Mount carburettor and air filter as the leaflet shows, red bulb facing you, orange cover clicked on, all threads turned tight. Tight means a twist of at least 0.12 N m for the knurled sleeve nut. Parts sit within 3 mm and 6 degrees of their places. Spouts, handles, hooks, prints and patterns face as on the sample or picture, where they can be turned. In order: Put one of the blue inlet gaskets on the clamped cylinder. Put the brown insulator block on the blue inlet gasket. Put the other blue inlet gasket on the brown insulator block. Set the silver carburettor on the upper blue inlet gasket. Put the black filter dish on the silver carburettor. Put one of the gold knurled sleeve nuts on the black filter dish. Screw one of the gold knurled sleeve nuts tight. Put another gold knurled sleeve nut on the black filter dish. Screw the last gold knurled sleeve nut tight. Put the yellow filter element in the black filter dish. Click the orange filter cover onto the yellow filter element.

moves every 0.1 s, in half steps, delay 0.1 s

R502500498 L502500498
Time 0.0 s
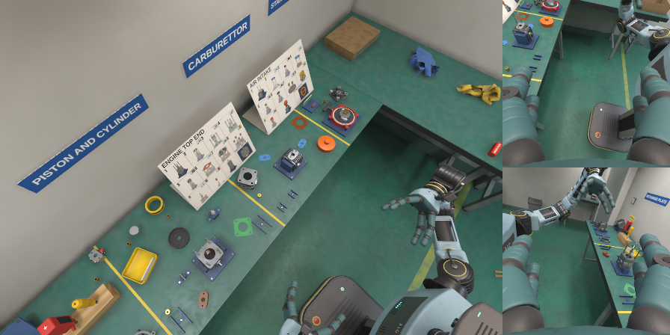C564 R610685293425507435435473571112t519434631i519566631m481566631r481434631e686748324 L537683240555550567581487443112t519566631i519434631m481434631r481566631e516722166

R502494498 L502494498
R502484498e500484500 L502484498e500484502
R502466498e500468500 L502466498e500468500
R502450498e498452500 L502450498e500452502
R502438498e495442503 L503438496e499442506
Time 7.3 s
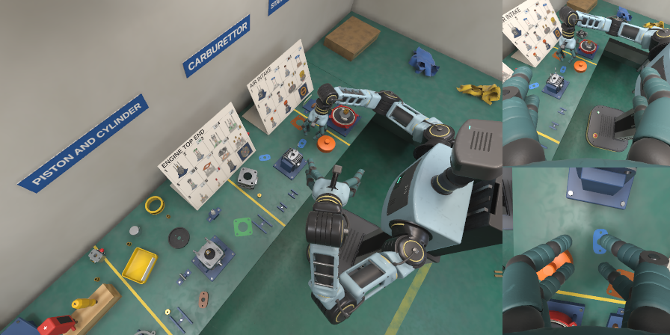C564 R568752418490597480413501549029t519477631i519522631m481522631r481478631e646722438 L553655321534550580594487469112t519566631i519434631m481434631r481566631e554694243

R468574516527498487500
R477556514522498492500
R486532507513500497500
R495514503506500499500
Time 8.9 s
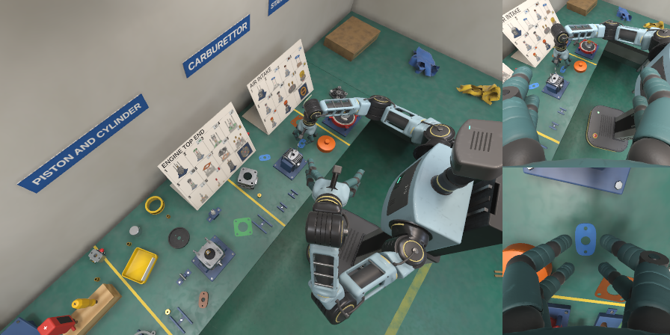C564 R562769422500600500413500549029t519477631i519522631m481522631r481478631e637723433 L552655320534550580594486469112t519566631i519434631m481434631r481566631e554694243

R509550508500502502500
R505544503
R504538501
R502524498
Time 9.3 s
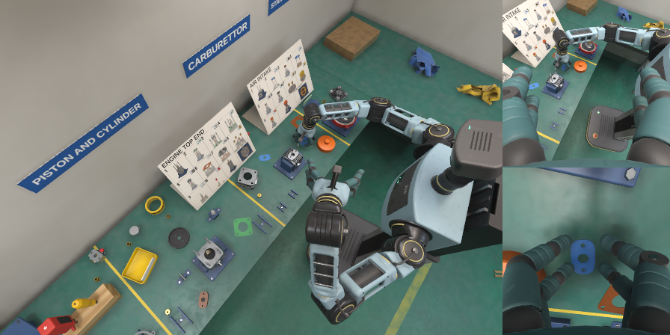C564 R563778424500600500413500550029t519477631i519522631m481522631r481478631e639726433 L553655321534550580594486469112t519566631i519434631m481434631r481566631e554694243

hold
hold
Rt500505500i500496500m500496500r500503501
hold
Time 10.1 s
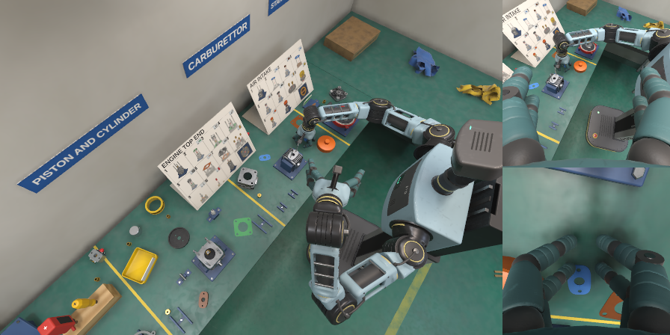C564 R563780423500600500413500550018t519483631i519518631m481518631r481479631e639727432 L553655320534550580594487469112t519566631i519434631m481434631r481566631e554694243

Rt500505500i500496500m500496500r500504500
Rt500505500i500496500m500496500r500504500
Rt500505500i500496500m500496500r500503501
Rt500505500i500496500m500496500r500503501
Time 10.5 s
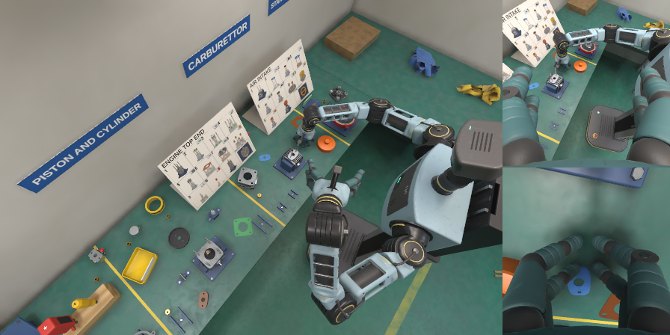C564 R563781423500600500413500550007t519490631i519513631m481513631r481485630e639727432 L553655320534550580594487469112t519566631i519434631m481434631r481566631e554694243

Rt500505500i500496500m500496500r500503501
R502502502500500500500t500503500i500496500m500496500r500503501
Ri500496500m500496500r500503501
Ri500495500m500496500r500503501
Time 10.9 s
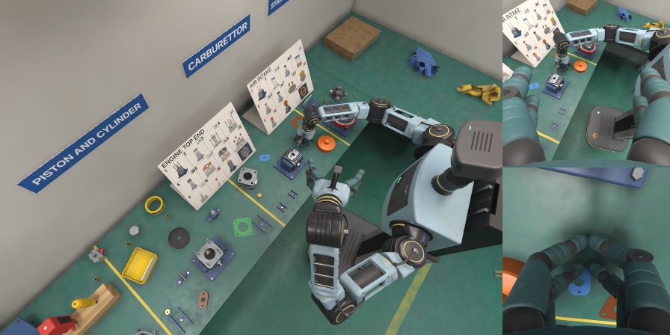C564 R563781423500600500413500550000t519495631i519509631m481509631r481490630e639727432 L553655320534550580594487469112t519566631i519434631m481434631r481566631e554694243

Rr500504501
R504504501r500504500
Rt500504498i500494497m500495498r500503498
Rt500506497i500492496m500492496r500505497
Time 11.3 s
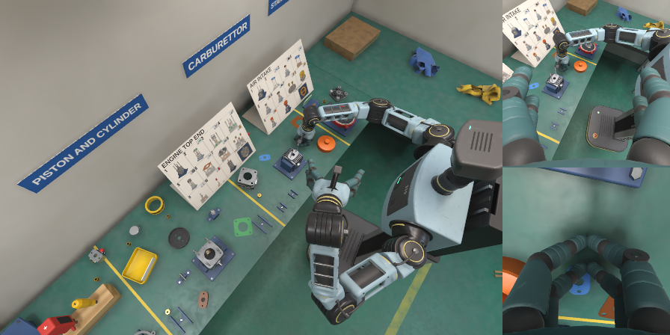C564 R563781424500600500413500550000t519495632i519508632m481507632r481494631e639727432 L553655320534550580594487469112t519566631i519434631m481434631r481566631e554694243

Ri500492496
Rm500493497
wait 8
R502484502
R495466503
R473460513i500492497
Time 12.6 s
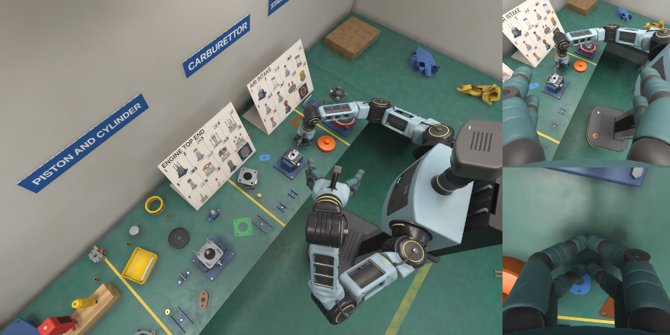C564 R563780424500600500413500550000t519495631i519507631m481506631r481494630e639727432 L552655320534550580594486469112t519566631i519434631m481434631r481566631e554694243

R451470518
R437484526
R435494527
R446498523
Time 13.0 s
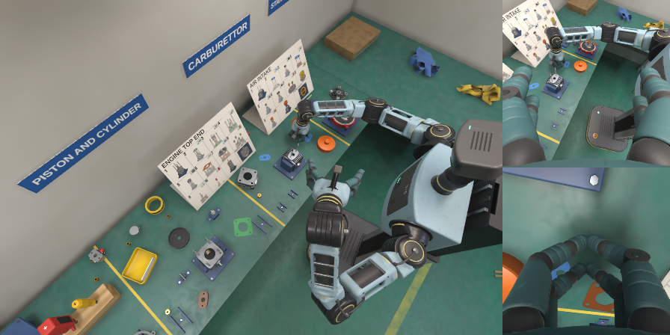C564 R556775427501600499413501550000t519495631i519507631m481506631r481493630e632723429 L553655321534550580594487469112t519566631i519434631m481434631r481566631e554694243

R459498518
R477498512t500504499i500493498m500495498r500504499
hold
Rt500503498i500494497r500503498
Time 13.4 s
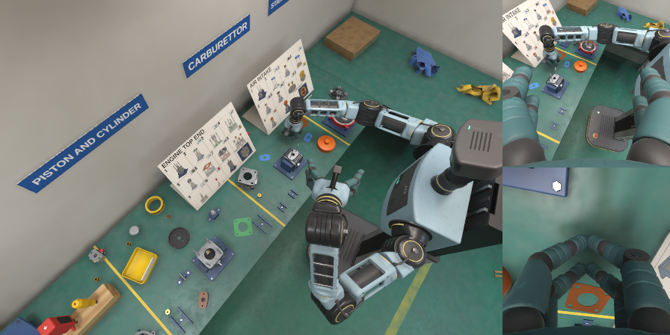C564 R547775430501600499413501550000t519495631i519507632m481506631r481493631e624720423 L552655320534550580594487469112t519566631i519434631m481434631r481566631e554694243

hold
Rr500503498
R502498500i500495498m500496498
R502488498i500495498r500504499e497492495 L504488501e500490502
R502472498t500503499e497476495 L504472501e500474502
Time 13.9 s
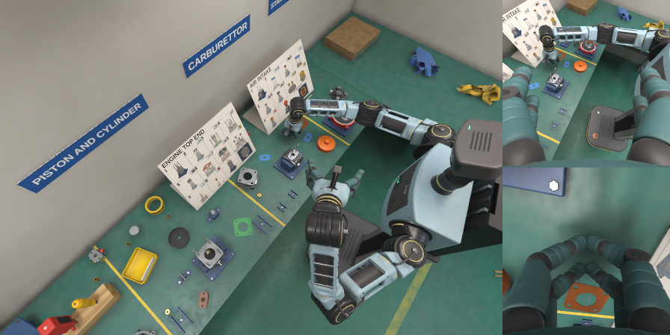C564 R547775430500600500413500550000t519495631i519507631m481505631r481493630e624719422 L552655320534550580594486469112t519566631i519434631m481434631r481566631e554694243

R504454499e498460498 L504454501e497458505
R504444501i500496498e498450498 L504446501e496450507
R504444501e496448497 L504444501e497448505
R502454500e497452495 L504454501e500454500
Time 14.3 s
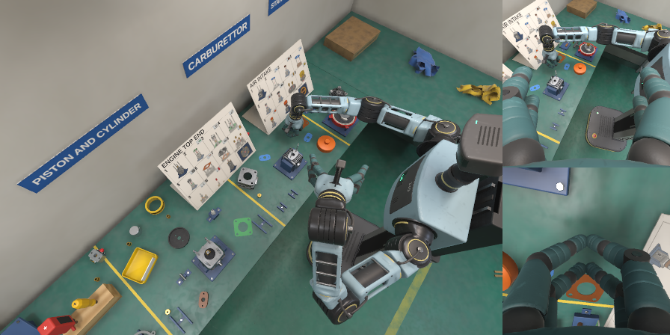C564 R547767430500600500413500550000t519495631i519507631m481506631r481493630e624714423 L552647320534550580594486469112t519566631i519434631m481434631r481566631e554687244

R502472500e497466495 L504472501e501470496
Rt500502499e497484493
hold
L502498500
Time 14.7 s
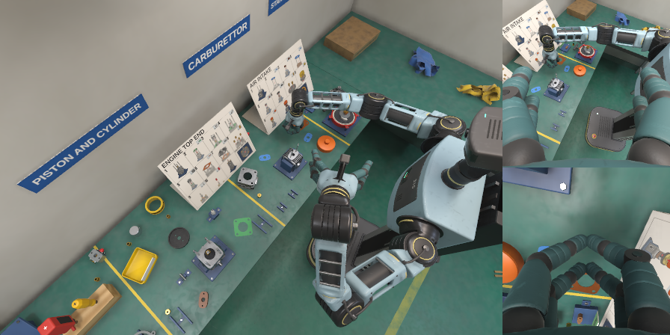C564 R547762430500600500413500550000t519495631i519507631m481506631r481493630e623707422 L553643321534550580594487469112t519566631i519434631m481434631r481566631e554681243

Rr500503498
hold
hold
R504498499i500496498r500503499 B502504492
B507513475
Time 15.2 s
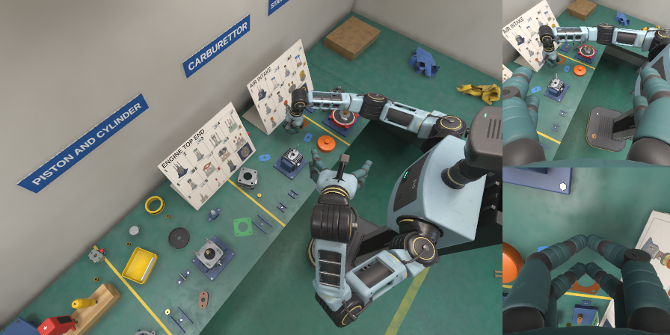C564 R547762430500600500413500550000t519494631i519507631m481506631r481493630e623708422 L552643321534550580594486469112t519566631i519434631m481434631r481566631e554681243

B512521459
B514525451
B514524454
B510518466
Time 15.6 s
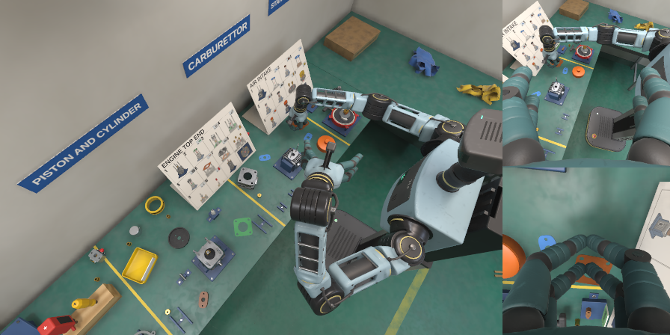C564 R552762436500600500418500557000t519494631i519507631m481505631r481492630e627708421 L547643327540550577591487461112t519566631i519434631m481434631r481566631e539681250

B504508485
hold
Ri500497498
hold
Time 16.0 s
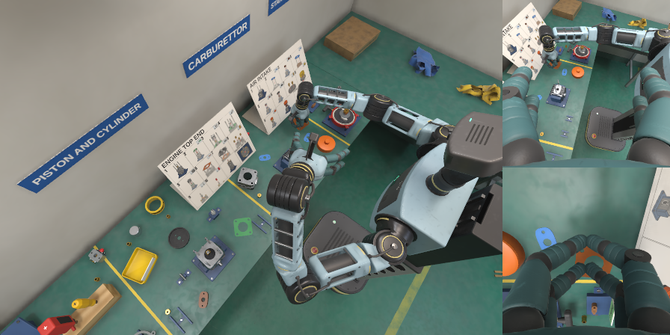C564 R555762441500600500423500564000t519494631i519507631m481505631r481492630e629708420 L541643332547550573587486453112t519566631i519434631m481434631r481566631e530681255

hold
hold
hold
hold
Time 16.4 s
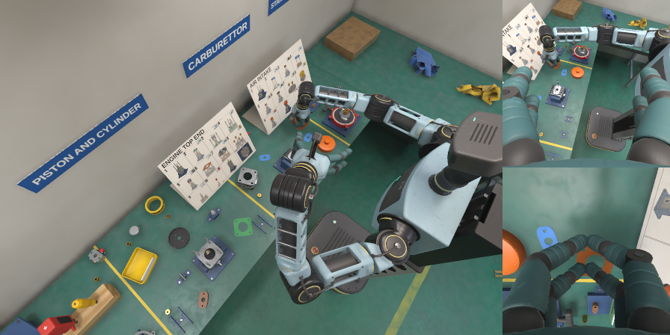C564 R555762441500600500423500564000t519495631i519508630m481505631r481492630e629708420 L542643332547550573587486454112t519566631i519434631m481434631r481566631e531681255

hold
hold
hold
hold
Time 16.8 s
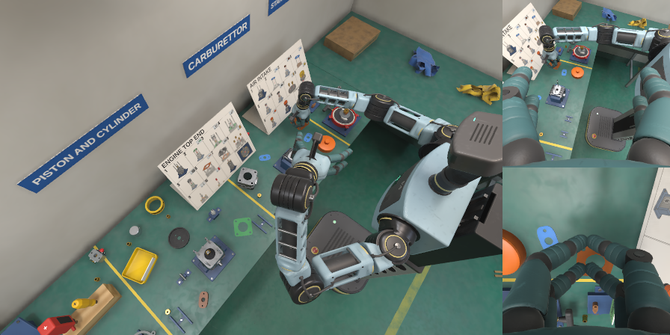C564 R555762441500600500423500564000t519495631i519508630m481505631r481492630e629708420 L542643331547550573587487453112t519566631i519434631m481434631r481566631e531681255

R527506489500494500500t500500499i500498499m500499499r500502499
R551514480500488500500t500492500i500506500m500507500r500494500
R573522472500482500500t500483501i500515501m500515501r500487501
R580524470500480500500t500482501i500516501m500517501r500485501
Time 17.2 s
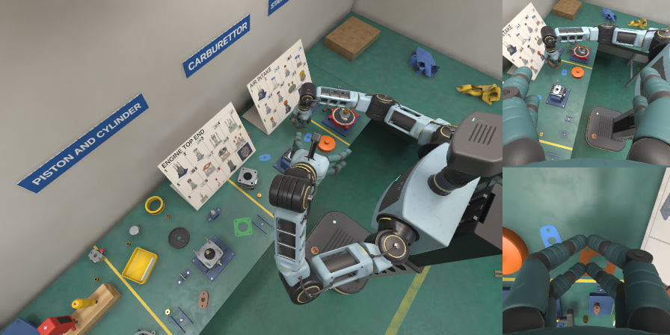C564 R558763439500600500421500561000t519493630i519509630m481507631r481492630e633710422 L542643331547550573587486453112t519566631i519434631m481434631r481566631e531681255

R574522470500482500500t500489500m500512500
R558518475498486500500i500505500
R536512485r500498500
R518506493498496500500
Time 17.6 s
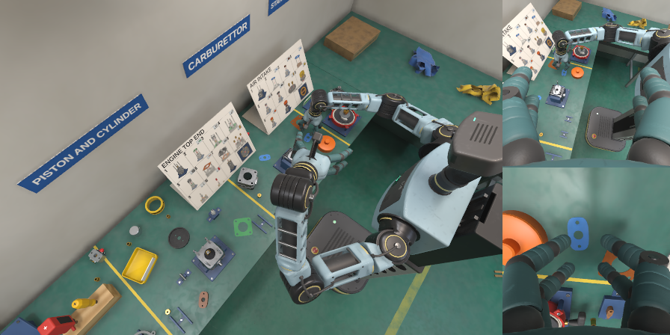C564 R570767434499600501415499552031t519476631i519524631m481522631r481477631e647714428 L542643332547550573587487453112t519566631i519434631m481434631r481566631e531681255

Rt500501500
Ri500499500
hold
R502500498t500501500m500499500
R500518498
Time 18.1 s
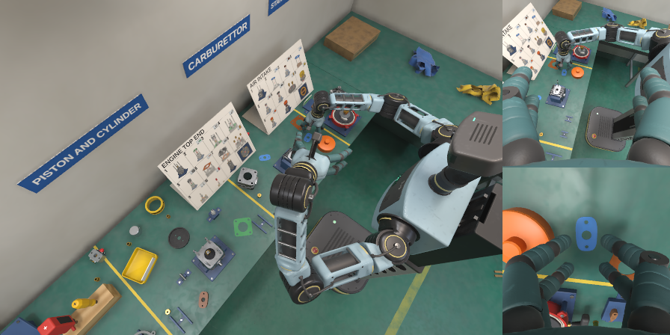C564 R572768433500600500414500551030t519477631i519523631m481523631r481477631e649715428 L542643332547550573587486453112t519566631i519434631m481434631r481566631e531681255

R500540498500498498500
R500550498
R500550498
R502544498
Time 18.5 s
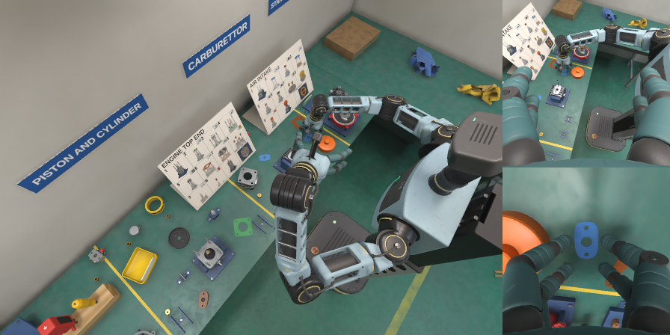C564 R572775433501600500413501550029t519477631i519523631m481522631r481477631e648716427 L542643332547550573588486454112t519566631i519434631m481434631r481566631e531681255

R502536498
R504524499
hold
hold
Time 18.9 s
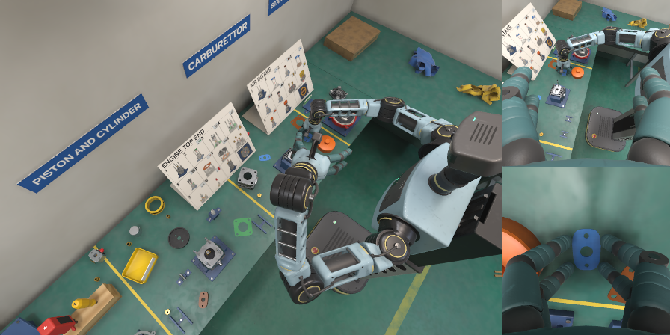C564 R572781433501600500413501550029t519477631i519523631m481522631r481477631e648718426 L542643332547550573587487453112t519566631i519434631m481434631r481566631e531681255

Rt500505500i500495500m500496500r500505500
hold
Rt500505500m500495500r500505500
Rt500505500i500495500m500496500r500505500
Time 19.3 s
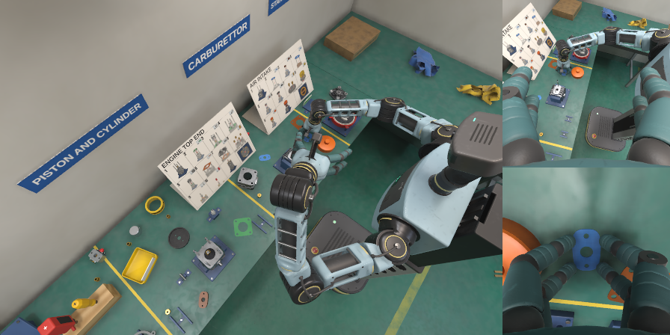C564 R572781433500600500413500550023t519482631i519521631m481519631r481481631e648719426 L542643331547550573587486454112t519566631i519434631m481434631r481566631e531681255

Rt500505500i500495500m500496500r500505500
Rt500505500i500494500m500496500r500505500
Rt500505500i500494500m500496500r500505500
Rt500501500i500494500m500501500r500501500
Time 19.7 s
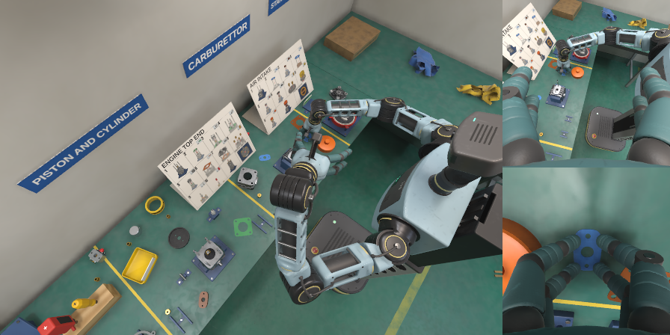C564 R572781433500600500413500550014t519487631i519518631m481516631r481485631e648719426 L542643331547550573587487453112t519566631i519434631m481434631r481566631e531681255

Rt500502499i500497499m500497499r500503499
Rt500505498i500492497m500492497r500508497
hold
hold
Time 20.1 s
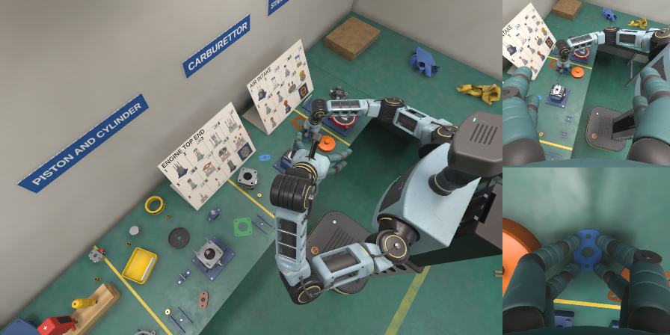C564 R572781433500600500413500550014t519487631i519518632m481516631r481486631e648719426 L542643331547550573587486453112t519566631i519434631m481434631r481566631e531681255

R502498500
R502494500
R502488498
R502482498
R504478499
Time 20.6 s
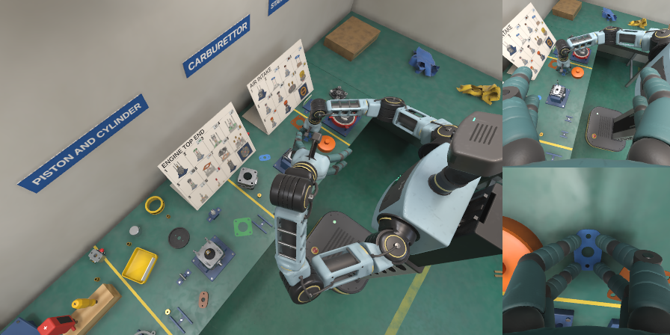C564 R572780433501600500413500550014t519487631i519517631m481516631r481486631e648718426 L542643332547550573587486453112t519566631i519434631m481434631r481566631e531681255

R504474501
R502472500
R502472500
R502480500
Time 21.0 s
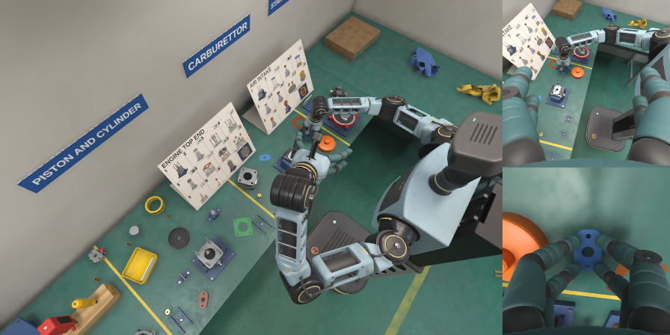C564 R572775433501600500413500550014t519487631i519517631m481516631r481486631e648717427 L542643332547550573587487453112t519566631i519434631m481434631r481566631e531681255

hold
hold
hold
R497480485
R492460470500502500500
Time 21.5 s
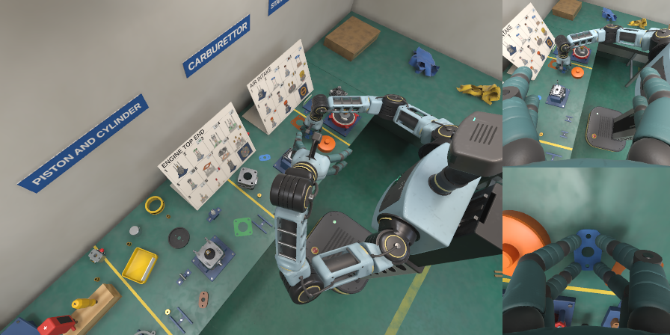C564 R572773433501600500413500550014t519487631i519517631m481516631r481486631e648716427 L542643332547550573587486453112t519566631i519434631m481434631r481566631e531681255

R488434450500504502500
R484418438500506502500e477490495
R482408431500506500500e467484493
R478404428500506500500e459476491
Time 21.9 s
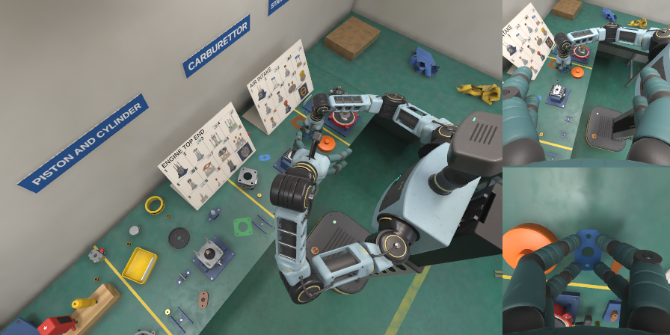C564 R570764426500600500414500552014t519487631i519517631m481516631r481486631e646714428 L542643332547550573587486453112t519566631i519434631m481434631r481566631e531681255

R478402428500506500500e456450497
R479402426498506500500e455430499
R481402426498508498500e456416497
R481402426e458406493
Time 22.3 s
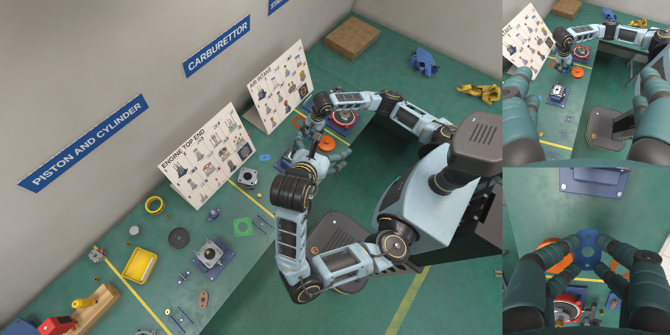C564 R565747413500600501416499555014t519487631i519517631m481516631r481486631e640707427 L542643332547550573587486453112t519566631i519434631m481434631r481566631e530681255

R481404426500506500500e458402487
R480406428500506500500e459408479 Le500500502
R483414435498506500500e463420474
R485424444498506500500e471432473
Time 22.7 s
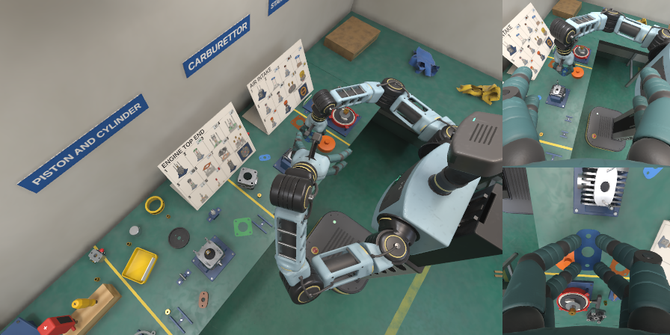C564 R561730400500600501419500558014t519487631i519517631m481516631r481486631e632690425 L542643331547550573587486453112t519566631i519434631m481434631r481566631e531681255

R491440457e478444477
R492456468500504500500e486458481
R497474483
R500488492
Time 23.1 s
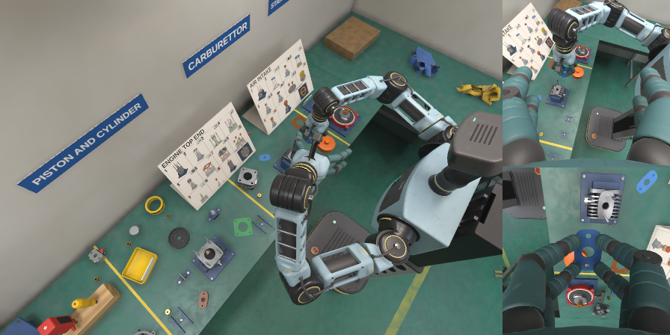C564 R559719392500600500420500560014t519487631i519517631m481516631r481486631e628679421 L542643331547550573587486453112t519566631i519434631m481434631r481566631e531681255

hold
hold
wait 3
R506500501
hold
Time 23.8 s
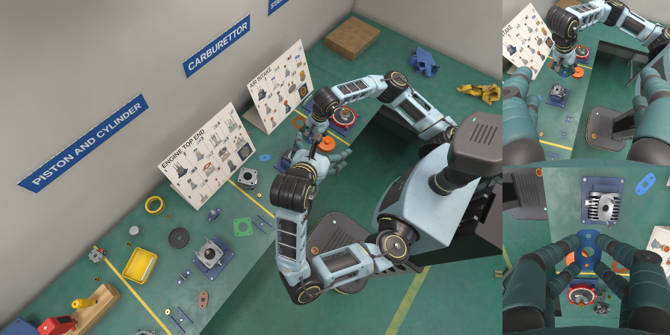C564 R558717391501600500421500561014t519487631i519517631m481516631r481486631e627678420 L542643331547550573587486453112t519566631i519434631m481434631r481566631e531681255

hold
hold
hold
R489516502
R475534503
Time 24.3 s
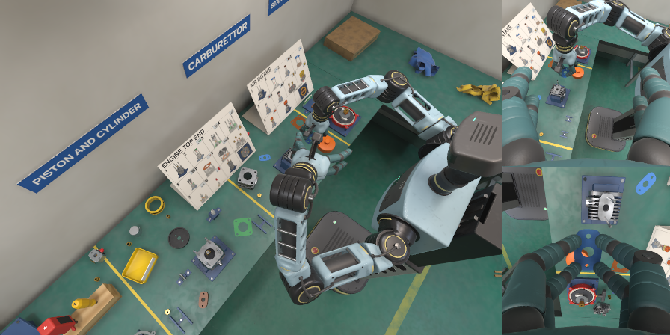C564 R558717391501600500421500561014t519487631i519517631m481516631r481486631e627678420 L542643331547550573587486453112t519566631i519434631m481434631r481566631e531681255

R462550504
R458556504500502502500
R458558504
R460556504
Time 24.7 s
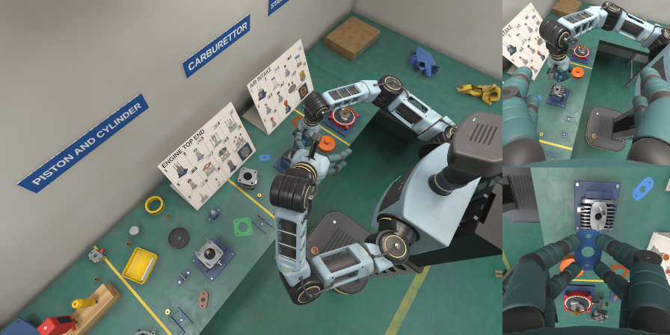C564 R551726391501600500421501561014t519487631i519517631m481516631r481486631e623681417 L542643331547550573588486454112t519566631i519434631m481434631r481566631e531681255

R471548504
R481540502
R493524503
R500510500
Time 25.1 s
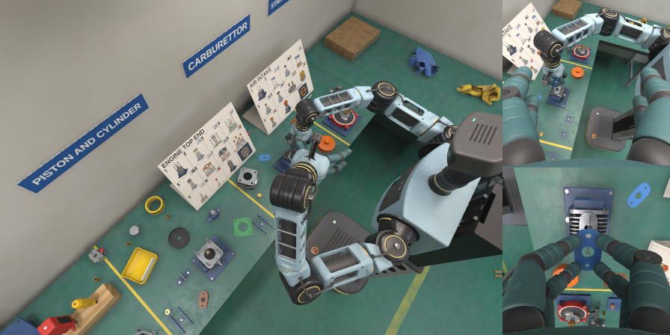C564 R546734392501600500421501562014t519487631i519517631m481516631r481486631e619685414 L542643331547550573587486454112t519566631i519434631m481434631r481566631e531681255

hold
hold
hold
R502500500
R502504500
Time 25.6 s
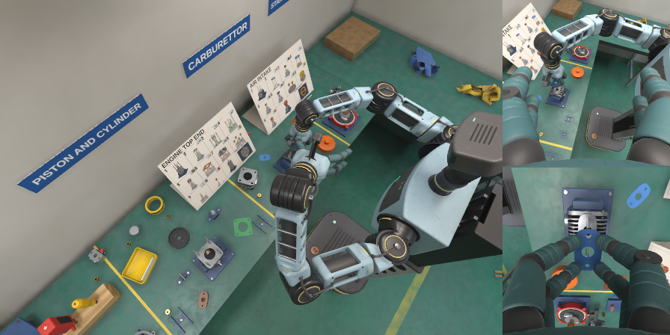C564 R546735392500600500421500562014t519487631i519517631m481516631r481486631e619686414 L542643331547550573587486453112t519566631i519434631m481434631r481566631e531681255

R504506501
R504506501
R504506501500502500500
R502506500
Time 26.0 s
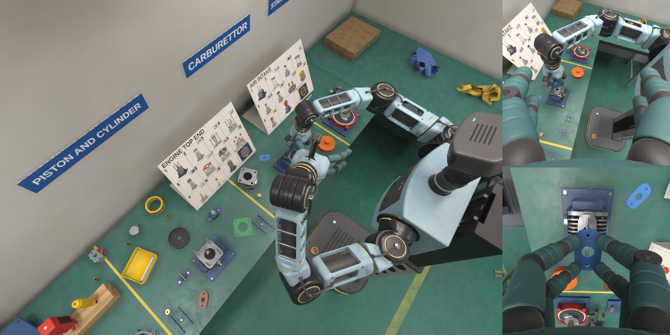C564 R546736392500600500421500562014t519487631i519517631m481516631r481486631e619686414 L542643331547550573587486453112t519566631i519434631m481434631r481566631e531681255

R502506498
R504506499
R504506501
R504510501
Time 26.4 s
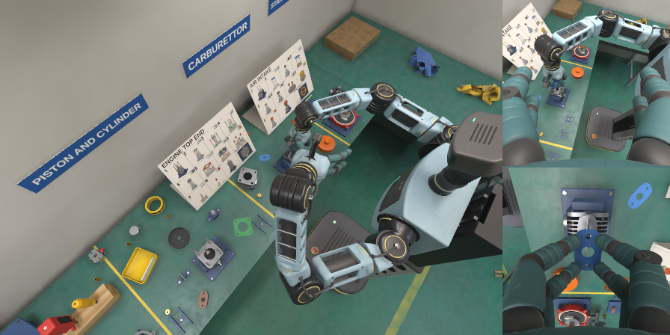C564 R546738392500600500422500562014t519487631i519517631m481516631r481486631e619687414 L542643331547550573587486453112t519566631i519434631m481434631r481566631e531681255

R504512501
R504512501
R504512501
R502512500
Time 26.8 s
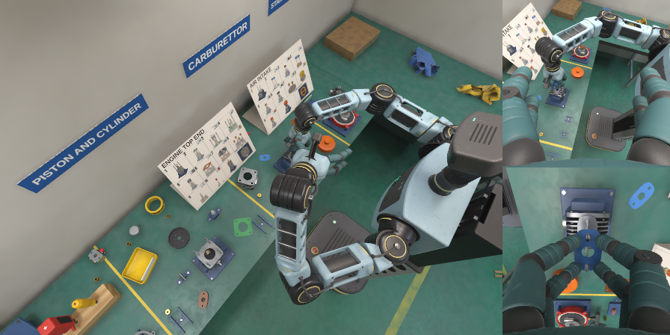C564 R546740392500600500422500562014t519487631i519517631m481516631r481486631e619688414 L542643331547550573587486453112t519566631i519434631m481434631r481566631e531681255

R502512498
R502512498
R504514499
R504514501
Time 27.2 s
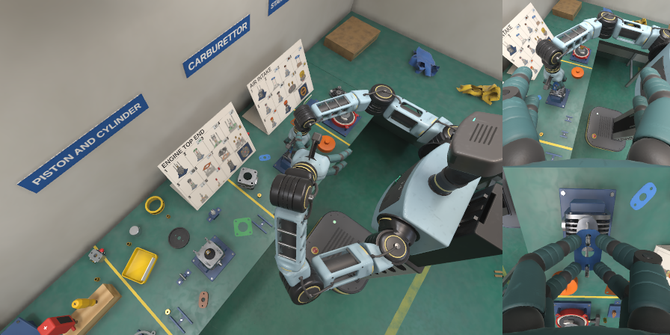C564 R546742392500600500422500562014t519487631i519517631m481516631r481486631e619689414 L542643331547550573587486453112t519566631i519434631m481434631r481566631e531681255

R504514501
R504512501
R504512501
R502512500
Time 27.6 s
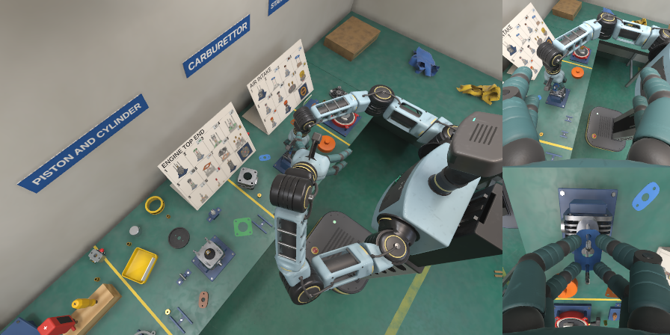C564 R546745392500600500422500562014t519487631i519517631m481516631r481486631e619690414 L542643331547550573587486453112t519566631i519434631m481434631r481566631e531681255

R502512500
R502514500
R504514501
R504514501
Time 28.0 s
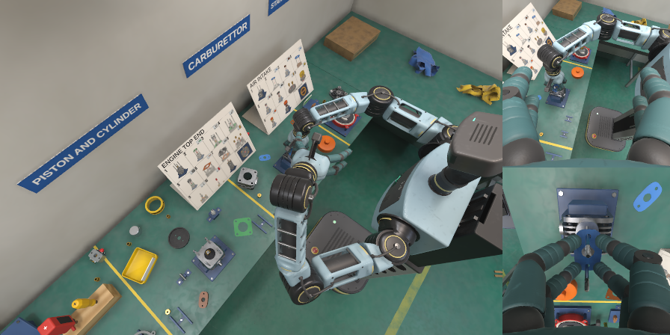C564 R546747392500600500422500562014t519487631i519517631m481516631r481486631e619691414 L542643331547550573587486453112t519566631i519434631m481434631r481566631e531681255

R504512501
R504512499
R502512498
R502512500
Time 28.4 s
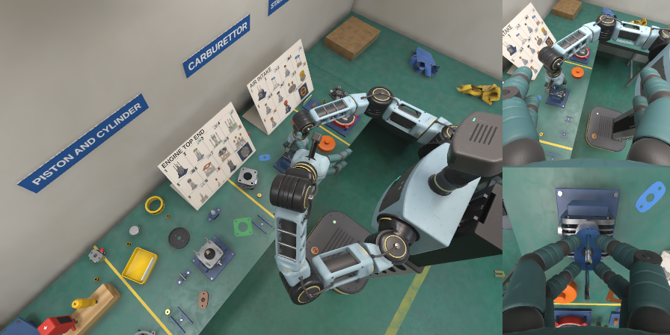C564 R546750392500600500422500562014t519487631i519517631m481516631r481486631e619692414 L542643331547550573587486453112t519566631i519434631m481434631r481566631e531681255

R502512500
R504514501
R504514501
R504514501
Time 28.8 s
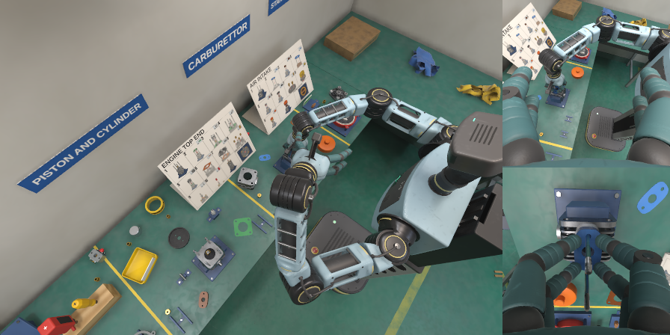C564 R546752392500600500422500562014t519487631i519517631m481516631r481486631e619693414 L542643331547550573587486453112t519566631i519434631m481434631r481566631e531681255

R504512501
R504512499
R502510498
R502508500
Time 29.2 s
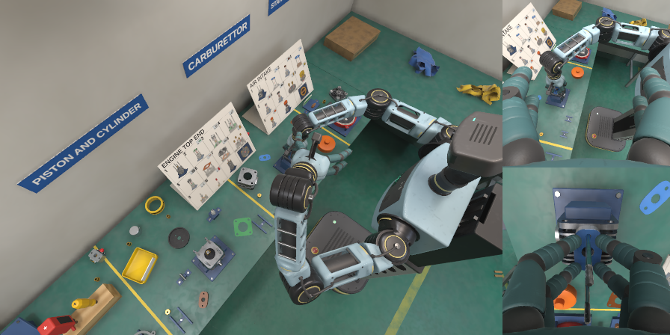C564 R546755392500600500422500562014t519487631i519517631m481516631r481486631e619695414 L542643331547550573587486453112t519566631i519434631m481434631r481566631e531681255

R502498500
hold
hold
hold
